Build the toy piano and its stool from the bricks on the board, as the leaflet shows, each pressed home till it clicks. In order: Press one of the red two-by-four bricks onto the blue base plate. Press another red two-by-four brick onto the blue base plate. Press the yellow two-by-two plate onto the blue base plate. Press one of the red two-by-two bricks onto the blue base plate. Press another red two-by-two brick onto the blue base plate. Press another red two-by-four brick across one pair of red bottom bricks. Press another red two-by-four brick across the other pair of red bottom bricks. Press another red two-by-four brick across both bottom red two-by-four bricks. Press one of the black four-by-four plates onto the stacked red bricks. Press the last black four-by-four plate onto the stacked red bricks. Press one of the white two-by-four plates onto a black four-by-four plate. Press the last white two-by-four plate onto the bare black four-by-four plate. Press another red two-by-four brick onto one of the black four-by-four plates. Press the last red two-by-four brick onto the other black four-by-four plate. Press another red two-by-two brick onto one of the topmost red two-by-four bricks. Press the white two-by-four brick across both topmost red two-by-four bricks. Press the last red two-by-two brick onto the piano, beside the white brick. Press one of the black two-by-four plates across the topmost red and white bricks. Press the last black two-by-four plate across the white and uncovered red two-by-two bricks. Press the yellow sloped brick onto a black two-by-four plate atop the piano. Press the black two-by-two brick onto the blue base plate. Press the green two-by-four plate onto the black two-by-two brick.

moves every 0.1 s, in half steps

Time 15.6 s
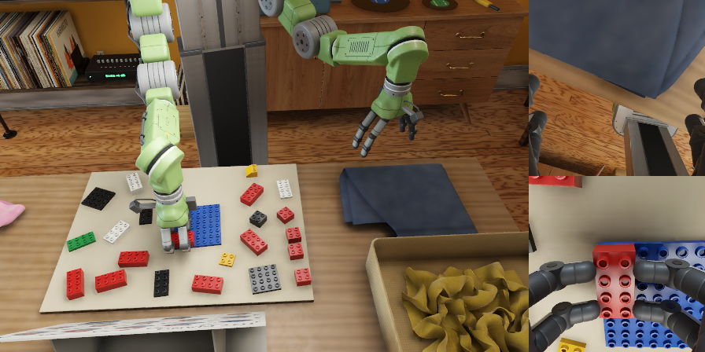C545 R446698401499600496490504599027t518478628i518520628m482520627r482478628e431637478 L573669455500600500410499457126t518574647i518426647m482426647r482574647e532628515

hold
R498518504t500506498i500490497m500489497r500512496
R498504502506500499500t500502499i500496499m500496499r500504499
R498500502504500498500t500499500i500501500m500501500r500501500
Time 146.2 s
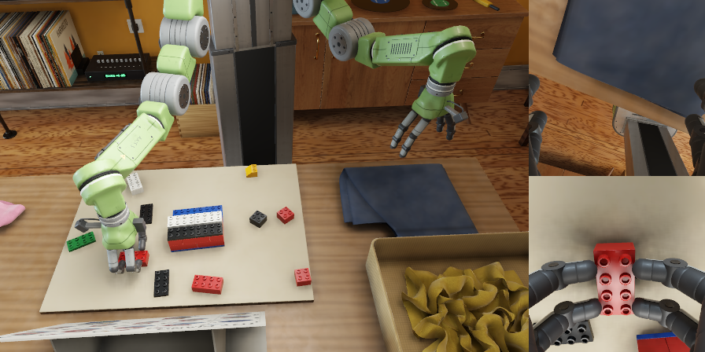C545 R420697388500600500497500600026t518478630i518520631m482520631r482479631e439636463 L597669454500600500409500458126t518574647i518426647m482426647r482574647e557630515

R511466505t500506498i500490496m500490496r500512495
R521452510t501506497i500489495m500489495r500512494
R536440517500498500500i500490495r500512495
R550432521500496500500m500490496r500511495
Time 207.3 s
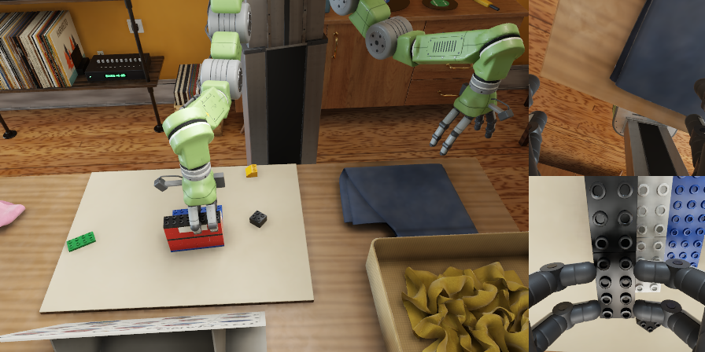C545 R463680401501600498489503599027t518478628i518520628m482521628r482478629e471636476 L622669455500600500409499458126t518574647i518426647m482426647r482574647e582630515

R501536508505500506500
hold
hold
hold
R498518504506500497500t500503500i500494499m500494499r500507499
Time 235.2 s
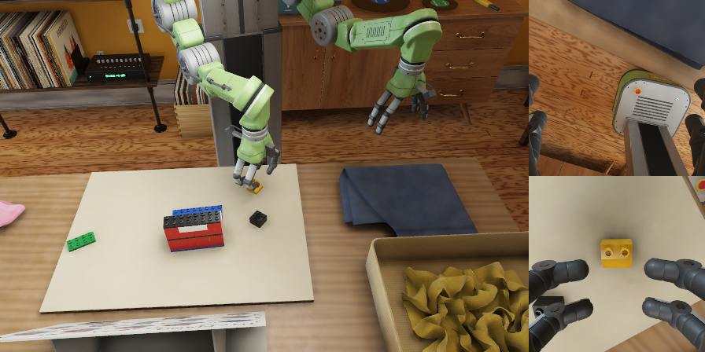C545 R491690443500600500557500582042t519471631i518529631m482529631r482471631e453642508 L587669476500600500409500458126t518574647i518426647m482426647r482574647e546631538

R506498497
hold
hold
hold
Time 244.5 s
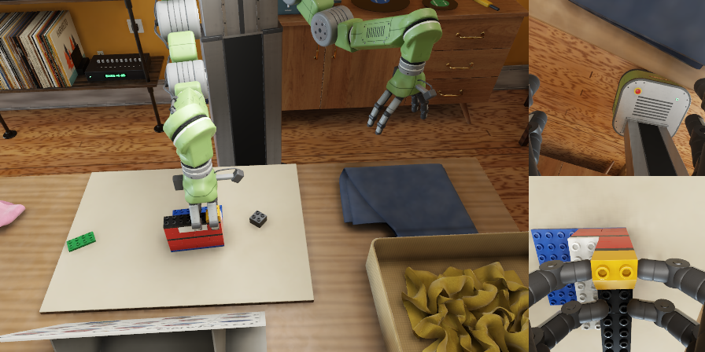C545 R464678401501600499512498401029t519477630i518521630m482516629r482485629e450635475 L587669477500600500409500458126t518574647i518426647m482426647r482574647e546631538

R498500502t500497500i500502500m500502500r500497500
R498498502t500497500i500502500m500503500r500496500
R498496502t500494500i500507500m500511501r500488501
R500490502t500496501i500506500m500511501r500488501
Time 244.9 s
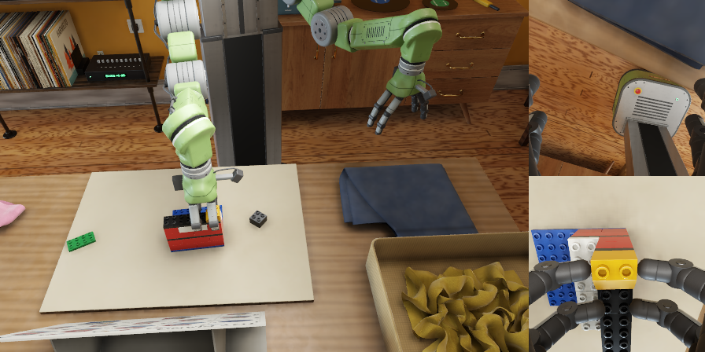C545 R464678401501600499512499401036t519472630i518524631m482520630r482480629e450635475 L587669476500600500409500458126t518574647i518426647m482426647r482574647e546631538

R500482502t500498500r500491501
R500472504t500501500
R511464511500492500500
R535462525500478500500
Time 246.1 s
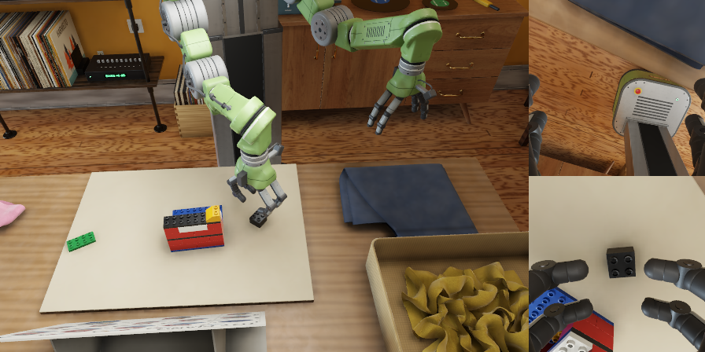C545 R492687419499600500577501436042t519471631i518529631m482528630r482471630e460640487 L587669476500600500409500458126t518574647i518426647m482426647r482574647e546631538

R516518515500490498500
R507506507
hold
hold
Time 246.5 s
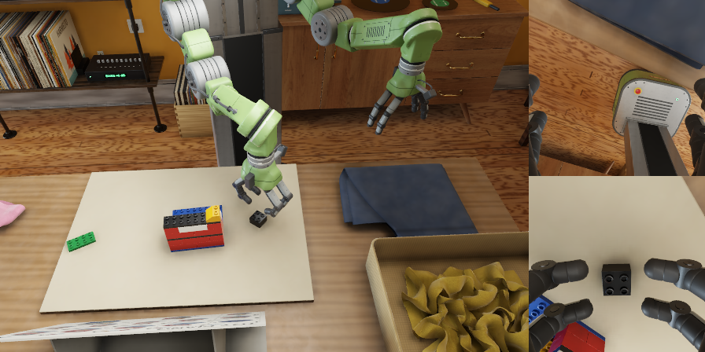C545 R495690420500600500580500440042t519471631i518529631m482528630r482471630e461641488 L587669477500600500409500458126t518574647i518426647m482426647r482574647e546631538

R496516500e500516498
R496532500
R496536502500498500500
R498526500
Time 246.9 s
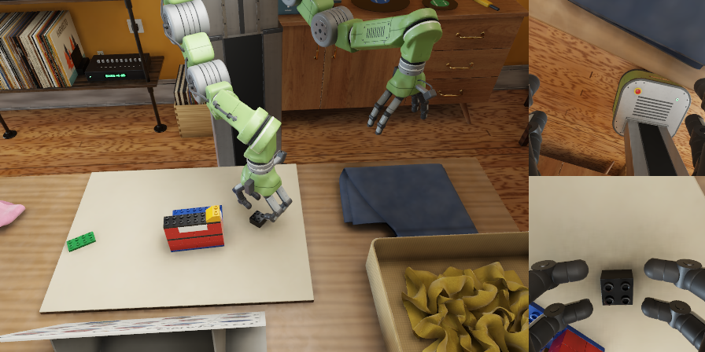C545 R495694420500600500580500440042t519471631i518529631m482528630r482471630e461644488 L587669477500600500409500458126t518574647i518426647m482426647r482574647e546631538

R496522502
R498514502
hold
hold
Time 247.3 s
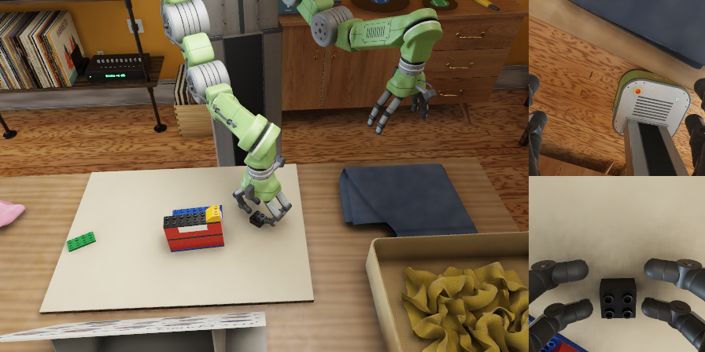C545 R494699420500600500580500440042t519471631i518529631m482528630r482471630e460644489 L587669477500600500409500458126t518574647i518426647m482426647r482574647e546631538

hold
Rt500507500i500494500m500495500r500505500
Ri500489500m500489500r500511500
Ri500489500r500511500
Ri500495500m500495500r500505500
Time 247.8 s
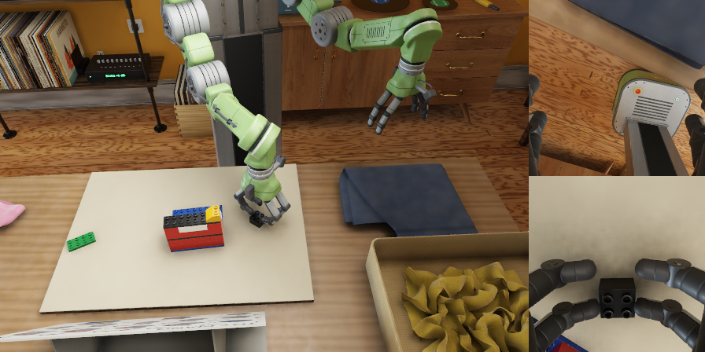C545 R494699420500600500580500440027t519478631i518520631m482521631r482479631e460644489 L587669477500600500409500458126t518574647i518426647m482426647r482574647e546631538

Ri500497500m500500499r500499500
Rt500501500m500500499
Rt500503500
Rt500502500r500501500
Rt500502498i500495497m500494498r500506497
hold
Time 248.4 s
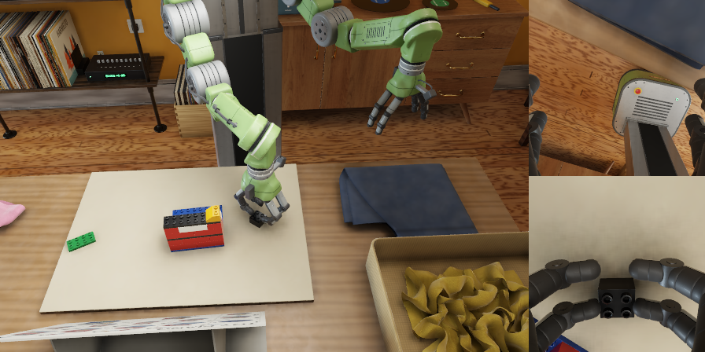C545 R495699420500600500580500440020t519481630i518516630m482521630r482479630e460644489 L587669477500600500409500458126t518574647i518426647m482426647r482574647e546631538

Rt500502499i500495498m500494498r500506498
Ri500497499m500494498r500507498
Rt500502500i500497500m500493498
Rt500502499i500497499m500492497r500508497
Ri500497499m500491497r500509497
Rt500502499i500497499m500490496r500510496
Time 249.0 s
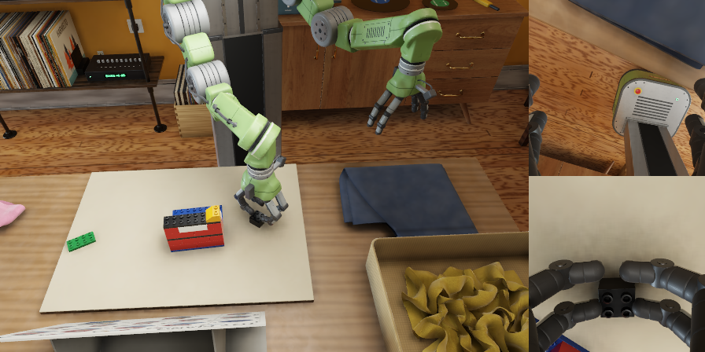C545 R494698420500600500580500440009t519484628i518509627m482520630r482479630e460644489 L587669477500600500409500458126t518574647i518426647m482426647r482574647e546631538

Ri500497499m500489496r500511496
Rt500502499m500489495r500512495
R498498500t500498502i500509503m500496500r500504500
R498494500t500498503i500510504r500505500
R498486502m500495500r500506500
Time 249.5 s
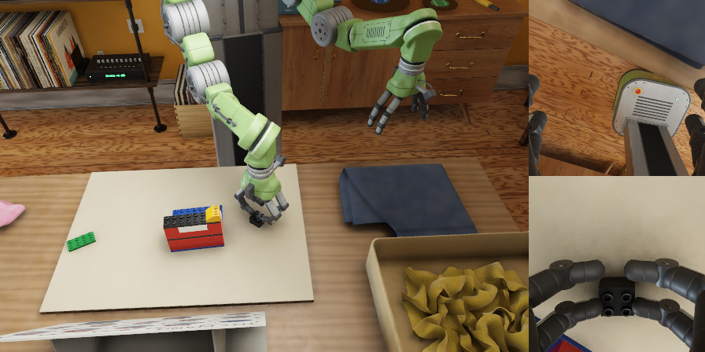C545 R494698420500600500580500440015t519484630i518515630m482520632r482479632e460644489 L587669477500600500409500458126t518574647i518426647m482426647r482574647e546631538

R496478504r500506499
R487468515500496500500m500494498r500507498
R473460533500488500500m500493498
R453464549500476500500m500492497r500507497
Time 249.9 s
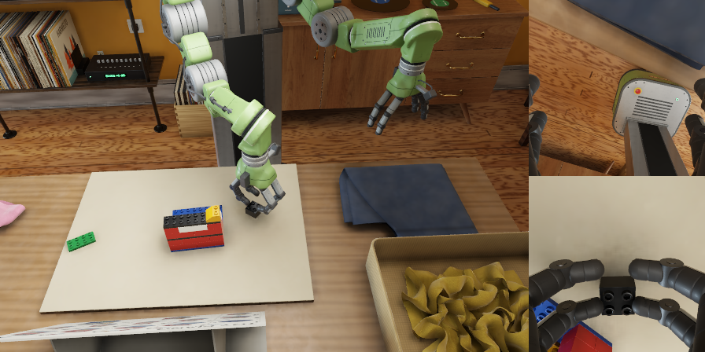C545 R491691425500600500584499445018t519483631i518517631m482521633r482480632e459645492 L587669476500600500409500458126t518574647i518426647m482426647r482574647e546631538

R429474557500462500500r500508497
R411486553502450500500m500491496
R399494538502442502500r500509496
R393498517502440502500m500490495
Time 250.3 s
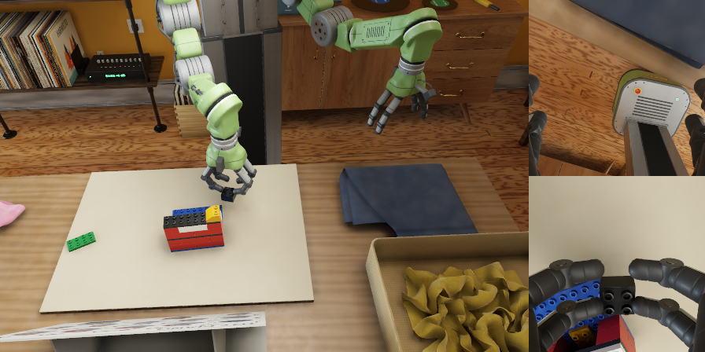C545 R472688434501600499598499480018t519483631i518517631m482520633r482480632e449648503 L587669477500600500409500458126t518574647i518426647m482426647r482574647e546631537

R393500493502442502500m500489495r500510495
R405506477500454502500m500489494
R425516473500468502500m500488494r500511494
R450520479500482502500m500488493r500512494
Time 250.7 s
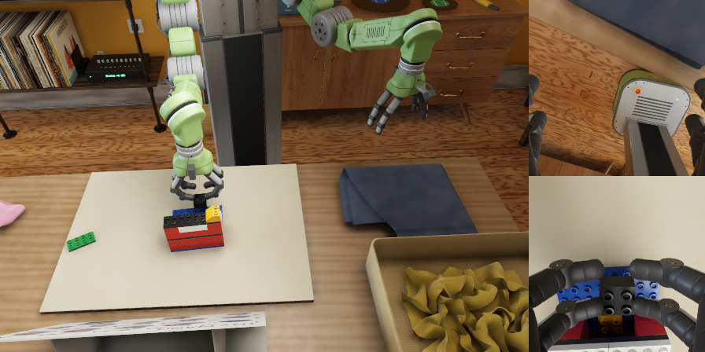C545 R454690429501600500600499509018t519483631i518517631m482520632r482480632e443647504 L587669476500600500409500458126t518574647i518426647m482426647r482574647e547631537

R475522490500492502500m500487493r500512493
R492516497r500513493
Rm500486492r500513492
Rr500514492
Rm500485492
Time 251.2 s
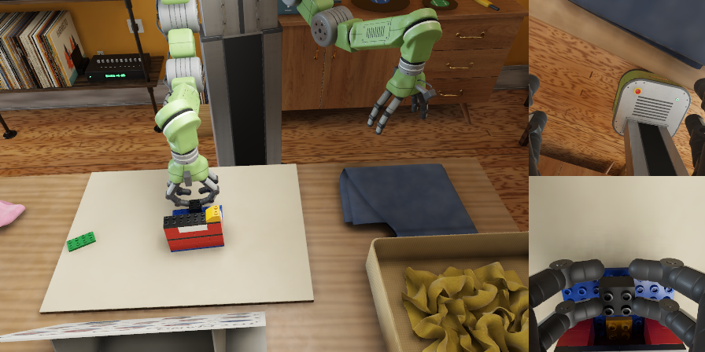C545 R452693428500600500599500511018t519483631i518517631m482520632r482479632e443648503 L587669477500600500409500458126t518574647i518426647m482426647r482574647e546631537

Rm500485491r500515491
R500502502m500484491r500516491
R500506504498500502500
R500508504m500483490r500517490
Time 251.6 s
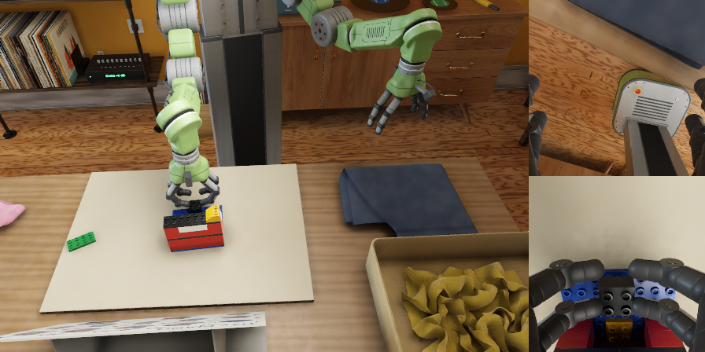C545 R452694428499600500599501511018t519483631i518517631m482520632r482479632e443648503 L587669476500600500409500458126t518574647i518426647m482426647r482574647e546631537

R500508502
R500506500r500518489
R500506502m500482489r500519489
R500510502
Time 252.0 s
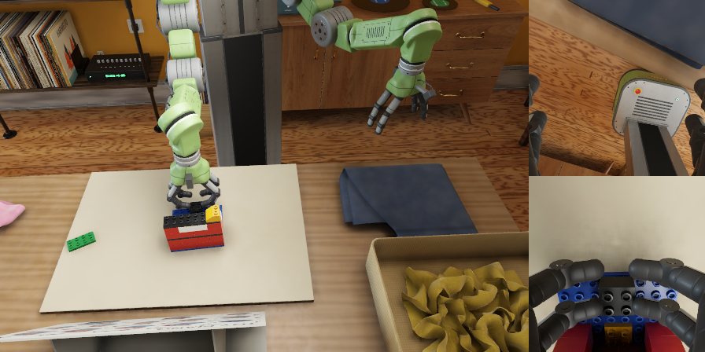C545 R452696428499600500599501511018t519483631i518517631m482520631r482479632e443649503 L587669477500600500409500458126t518574647i518426647m482426647r482574647e546631537

R498518504m500481488r500520488
R498526504502500500500
R499532506506502501500m500480489r500521488
R499530506504500500500m500479490r500522489
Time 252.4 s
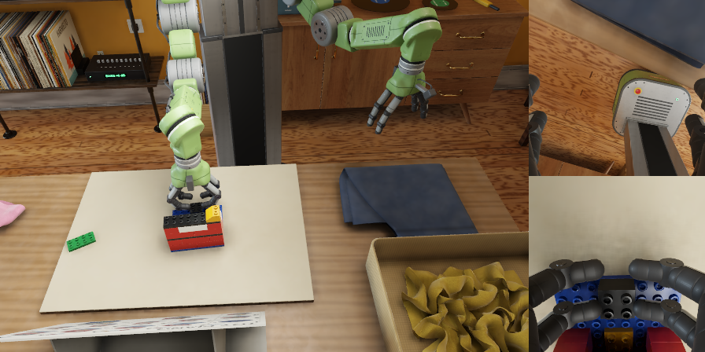C545 R452697428499600499599501511018t519483631i518517631m482521628r482478629e443649503 L587669477500600500409500458126t518574647i518426647m482426647r482574647e547631537

R499528506500500500500m500478491
R499528508498500498500r500524491
Rm500477492
Rr500525491
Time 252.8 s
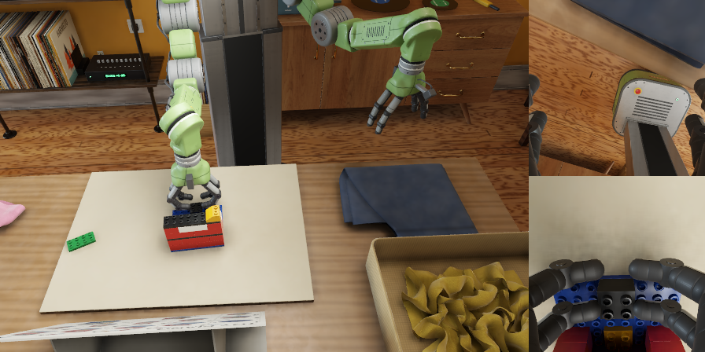C545 R452698428500600495599501511018t519483631i518517631m482521629r482478629e443651506 L587669477500600500409500458126t518574647i518426647m482426647r482574647e547631537

Rm500476492r500526491
Rm500475492r500527491
R499518506508500501500t500492500i500508500m500483495r500520494
R498504504510500501500t500486500i500513500m500490496r500514495
R498500502t500484503i500518505m500496503r500507502
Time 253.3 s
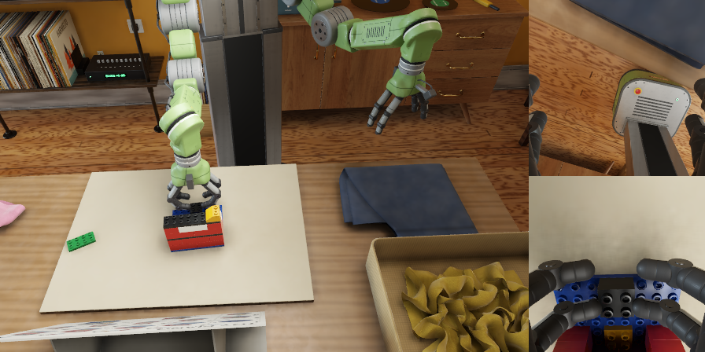C545 R452697428499600498599501511037t519473631i518526631m482520630r482479630e443650505 L587669477500600500409500458126t518574647i518426647m482426647r482574647e547631537

R498500502t500486508i500516509m500501509r500504506
R498500502m500505511r500501508
Rm500509510r500494510
R500504504m500511506r500489508
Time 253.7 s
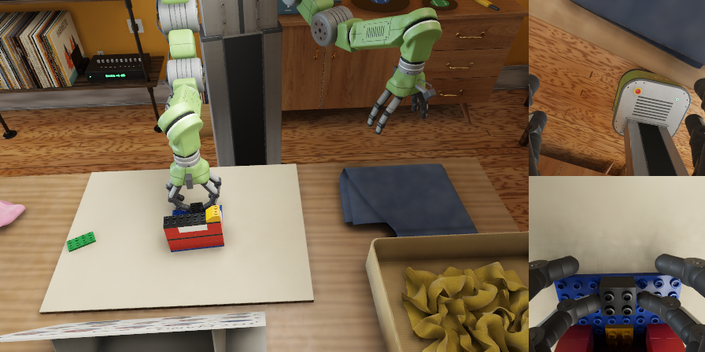C545 R452697429499600499599501511061t519462639i518539640m482527642r482476640e443649504 L587669477500600500409500458126t518574647i518426647m482426647r482574647e547631537

R500496502t500499501m500512501r500487506
R496484500m500511498r500488500
R488474499r500491497
R471466491500496500500t500501499
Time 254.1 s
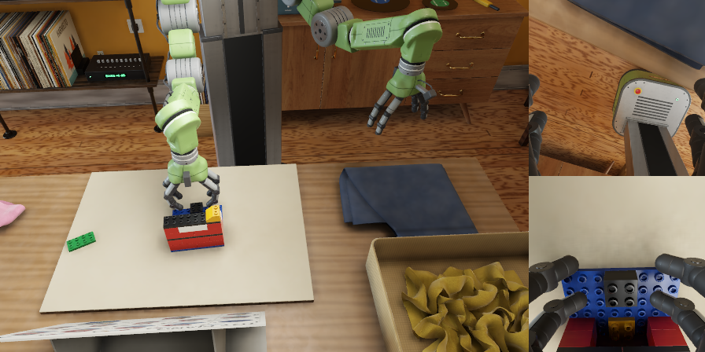C545 R450693428499600499599501511062t519462640i518539640m482538641r482463641e443648503 L587669476500600500409500458126t518574647i518426647m482426647r482574647e546631537

R448462479500494500500t500499500r500497498
R426460467500490500500
R405462457502484500500
R395470452502482500500
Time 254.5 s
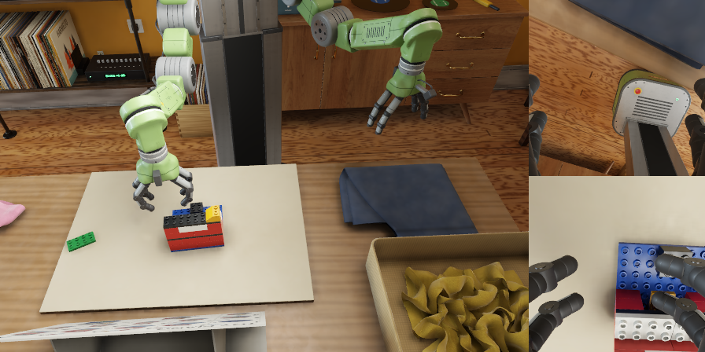C545 R434685420500600500598500521063t519461640i518539640m482539640r482461640e438643496 L587669477500600500409500458126t518574647i518426647m482426647r482574647e546631537

R389482453500480500500
R389496455498478502500
R389508453498478502500
R389516453498478502500
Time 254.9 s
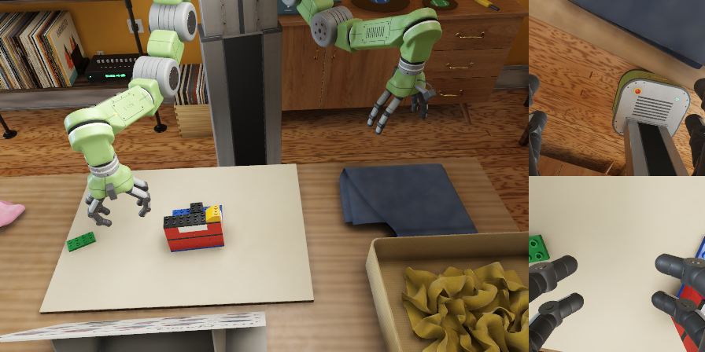C545 R410685410500600501593499536063t519461640i518539640m482539640r482461640e429637485 L587669477500600500409500458126t518574647i518426647m482426647r482574647e546631538

R389520453498480500500
R399518456498484500500
R416514462496488502500
R439510474496490502500
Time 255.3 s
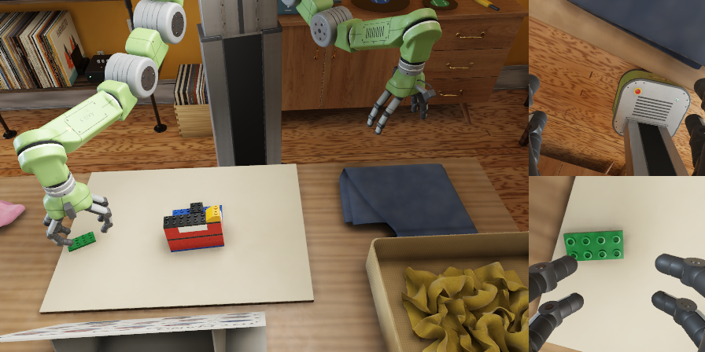C545 R389689401501600501589499546063t519461640i518539640m482539640r482461640e418629473 L587669476500600500409500458126t518574647i518426647m482426647r482574647e546631538

R462506486
R481502492
hold
hold
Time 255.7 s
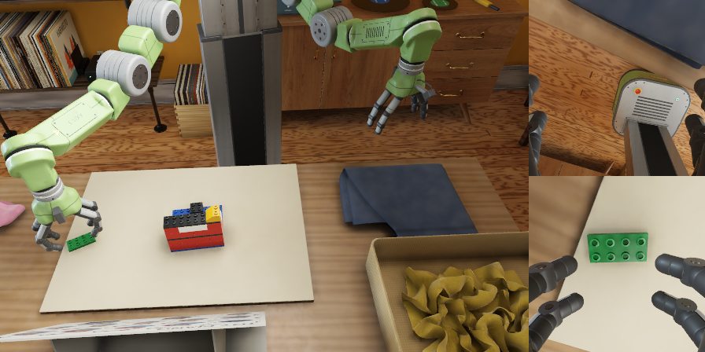C545 R385690399500600500588500548063t519461640i518539640m482539640r482461640e414625471 L587669477500600500409500458126t518574647i518426647m482426647r482574647e546631538

hold
hold
R500498502
R500502502
R502520502
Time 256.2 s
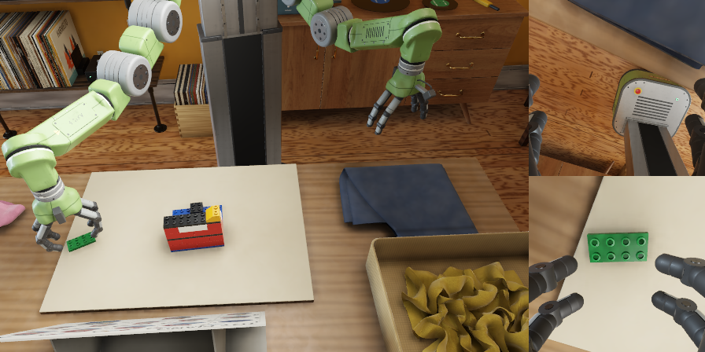C545 R385690399500600500588500548063t519461640i518539640m482539640r482461640e414626471 L587669476500600500409500458126t518574647i518426647m482426647r482574647e546631538

R504540502
R502544504500498500500
R500538502
R500528502
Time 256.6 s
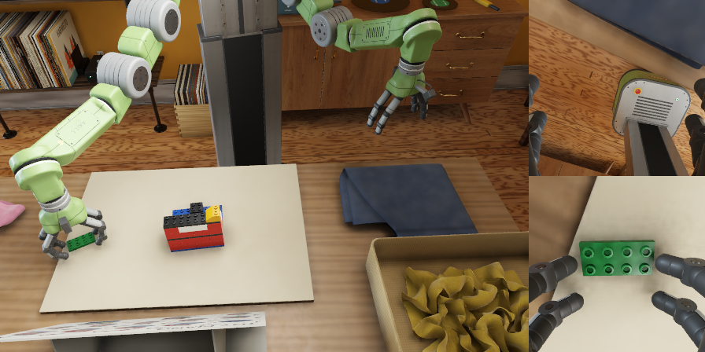C545 R386699399500600500588499548063t519461640i518539640m482539640r482461640e414626470 L587669476500600500409500458126t518574647i518426647m482426647r482574647e546631538

R500516502
R502512504
hold
Ri500500501
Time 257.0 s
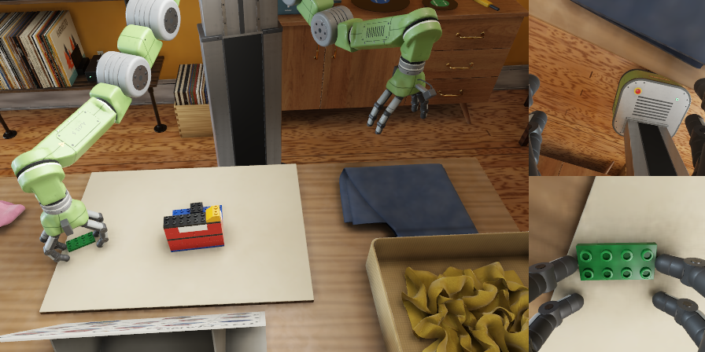C545 R386700399500600499588500548062t519461640i518539639m482540640r482461640e414626469 L587669477500600500409500458126t518574647i518426647m482426647r482574647e546631537

Rt499500501
Rt499502498m500496496r500502496
Rt500507493i500499500m500491491r500508491
Rt500512491m500487491r500512491
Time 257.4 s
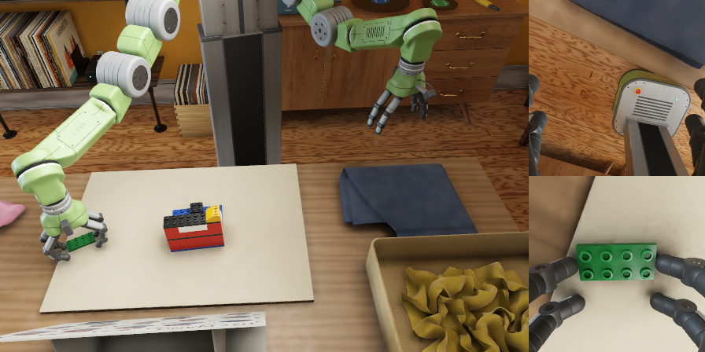C545 R386700399500600500588500548060t518463637i518539639m482535636r482465636e414626469 L587669477500600500409500458126t518574647i518426647m482426647r482574647e547631537

Rt500506498i500500501m500489495r500511495
Rt500497505i500496500m500501502r500499502
Rt500498505i500491499m500501502r500499502
Ri500490498m500501501r500499501
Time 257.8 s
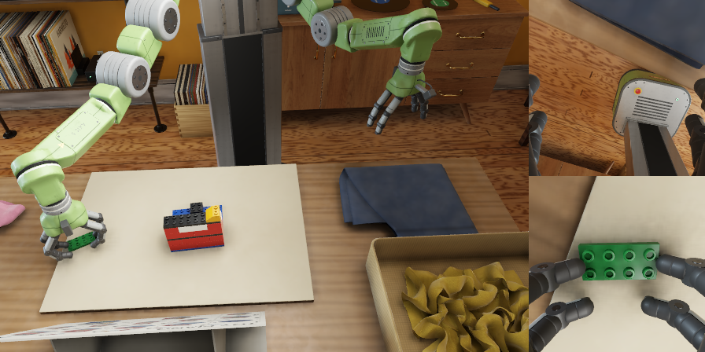C545 R386700398500600500588500548055t518468635i518539639m482528633r482472633e414626469 L587669477500600500409500458126t518574647i518426647m482426647r482574647e546631537

Rt500501500i500490496m500497497r500503497
hold
Rm500498497r500502497
hold
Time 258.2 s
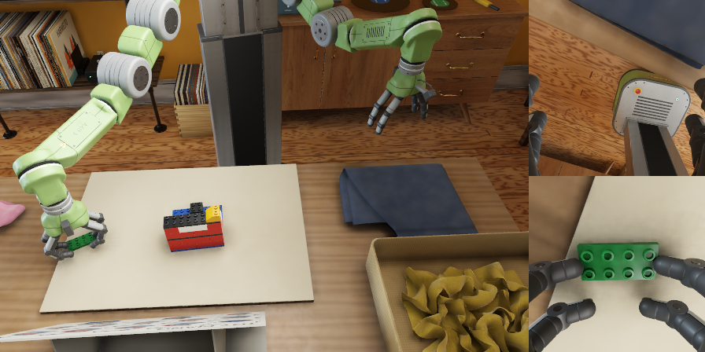C545 R386700398499600500588501548055t518467635i518537636m482526630r482474630e414626469 L587669477500600500409500458126t518574647i518426647m482426647r482574647e547631537

R503504506
R503498506
R505486506
R511474507500502500500t500505498i500491494m500497500r500503500
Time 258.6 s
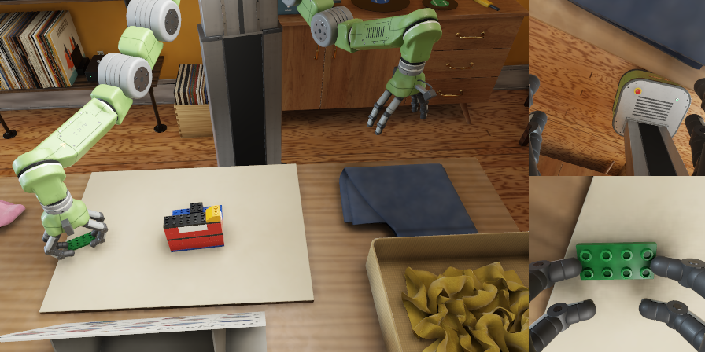C545 R386699399500600500588500548054t518465636i518535636m482526629r482474629e415627470 L587669476500600500409500458126t518574647i518426647m482426647r482574647e546631537

R533460513500504500500t500507494
R562454522500508500500
R589454529500512500500
R608456536500516500500t500504498i500494498m500498500r500502500
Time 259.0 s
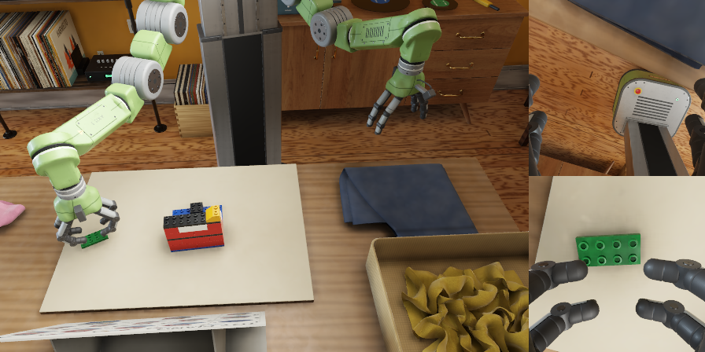C545 R398691402499600499590501543040t518471631i518527630m482523629r482477629e422633477 L587669476500600500409500458126t518574647i518426647m482426647r482574647e546631538

R616458537502520498500t500504499i500495499m500496499r500504499
R610460535502520498500t500504500i500497501m500500501r500500501
R568476521502512498500t500501500i500499500m500499500r500501500
R525492510t500500501i500500502m500502502r500498502
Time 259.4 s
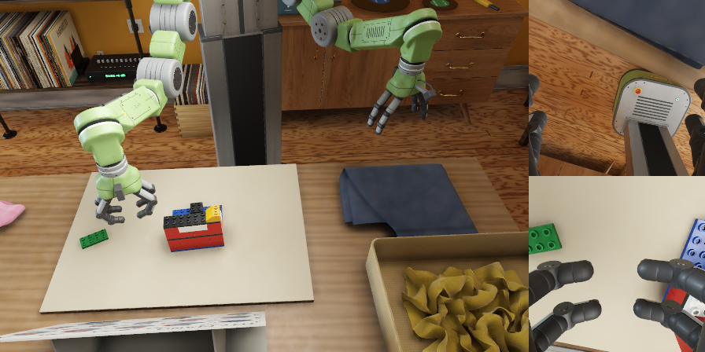C545 R418683409499600499595501532032t518475630i518523630m482521629r482479629e431637484 L587669477500600500409500458126t518574647i518426647m482426647r482574647e546631537

Rt500501500i500499500m500500501r500500501
Ri500499501m500502501r500498501
R496500500500500500500t500497500i500505500m500506500r500494500
R490500501t500491502i500511502m500512502r500488502
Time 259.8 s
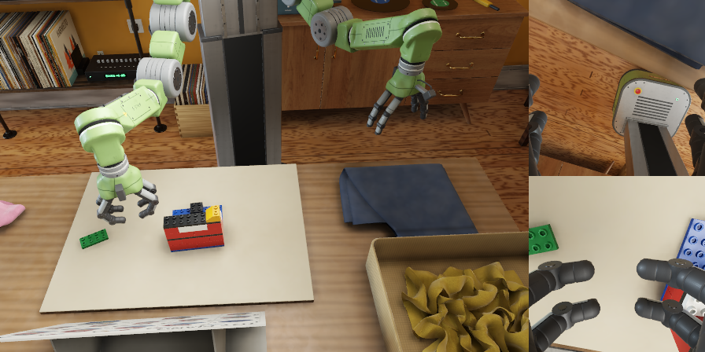C545 R418684409500600499595500532033t518475630i518524631m482524631r482476631e431637484 L587669476500600500409500458126t518574647i518426647m482426647r482574647e546631537

R480502496500498500500t500488507i500515509m500515509r500485509
R463508490500496500500t500490508m500512509r500488509
R444512483500494500500
R424518479500490500500i500502502
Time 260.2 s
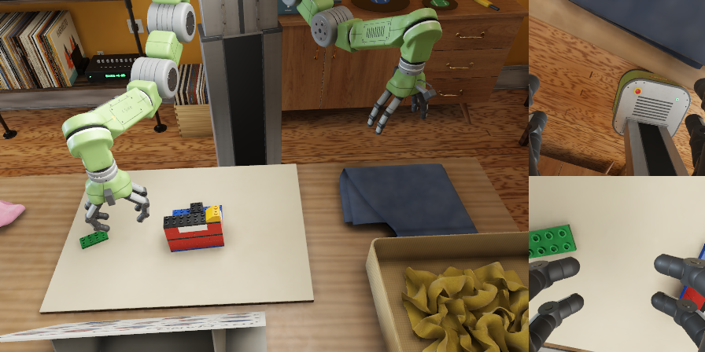C545 R411685406500600500594500534060t518463638i518539639m482539639r482461639e428635481 L587669477500600500409500458126t518574647i518426647m482426647r482574647e546631538

R417518478500490500500
R428516481500492500500t500499501
R444510485498494500500t500500501
R463506492t500501500
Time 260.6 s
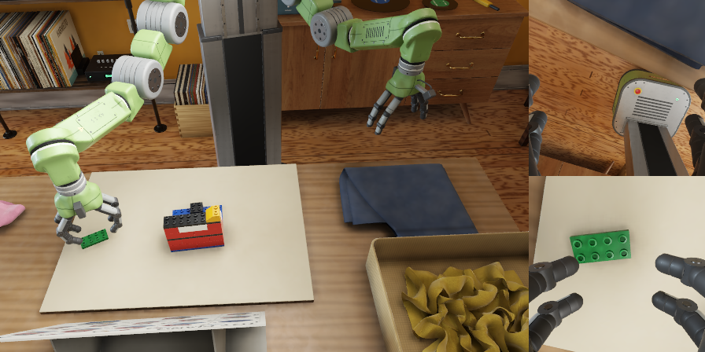C545 R395689402501600501592499540062t518462640i518539640m482539640r482461640e420631475 L587669476500600500409500458126t518574647i518426647m482426647r482574647e546631538

R480502496498498502500t500499500
hold
R498498500
R500498502
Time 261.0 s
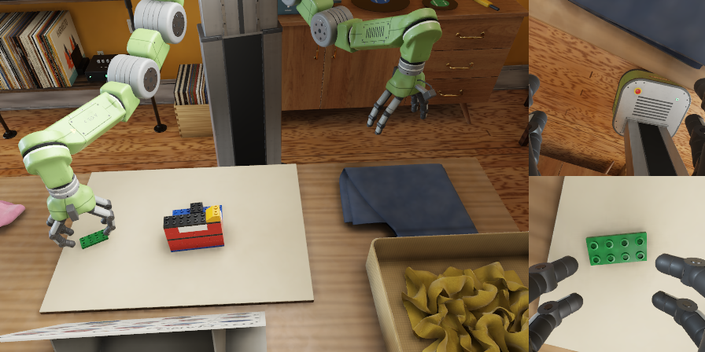C545 R392690401500600500591500541062t518461640i518539640m482539640r482461640e419630474 L587669476500600500409500458126t518574647i518426647m482426647r482574647e546631538

hold
hold
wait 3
R504520502500492500500
R506540501500486500500
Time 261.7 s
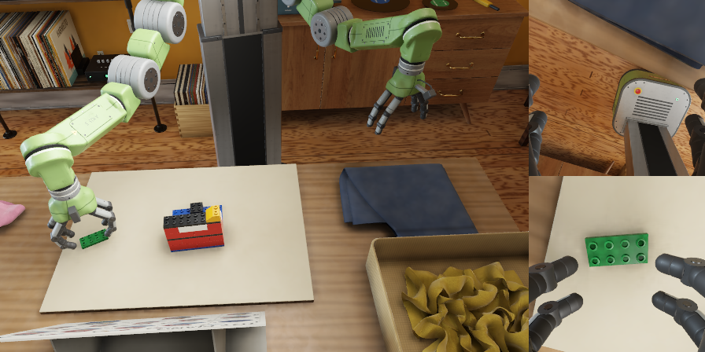C545 R393693401500600500590500544062t518461640i518539640m482539640r482461640e419630474 L587669477500600500409500458126t518574647i518426647m482426647r482574647e546631538

R506546501500488500500
R502538502
R502528502
R500518504
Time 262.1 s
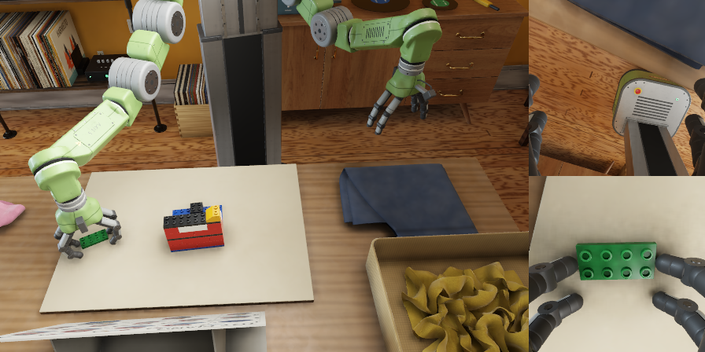C545 R393700401500600500588500548062t518461640i518539640m482539640r482461640e419631473 L587669476500600500409500458126t518574647i518426647m482426647r482574647e546631538

R502510504
hold
hold
Rt500502498i500497496m500497496r500503496
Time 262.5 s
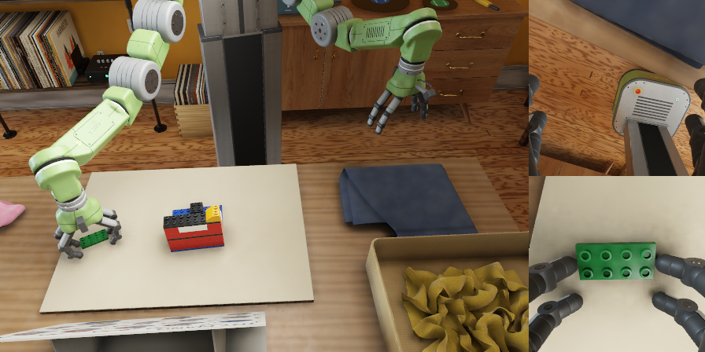C545 R393700401500600500588500548063t518461640i518539639m482539639r482461640e419631473 L587669477500600500409500458126t518574647i518426647m482426647r482574647e546631537

Rt500507493i500491491m500491491r500509491
R500508504t500513492i500487492m500487492r500513492
Rt500508498i500501501m500489495r500511495
Rt500500504i500498501m500501501r500499501
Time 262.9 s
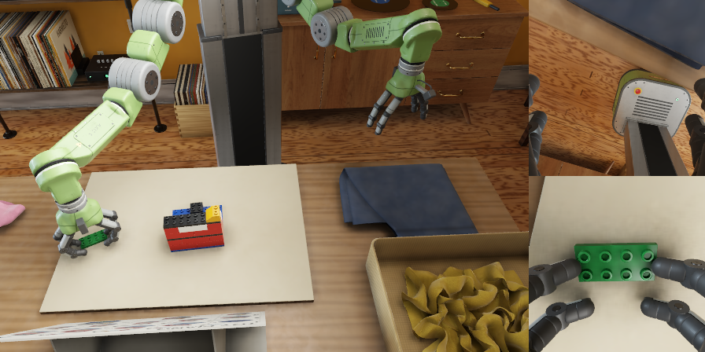C545 R393701400500600500588500548055t518465635i518535634m482527631r482473631e419631473 L587669476500600500409500458126t518574647i518426647m482426647r482574647e546631537

Rt500501504i500493500m500501502r500499502
Rt500503502i500492498m500501501r500499501
Rt500506499i500489495m500495496r500505496
Rt500509494
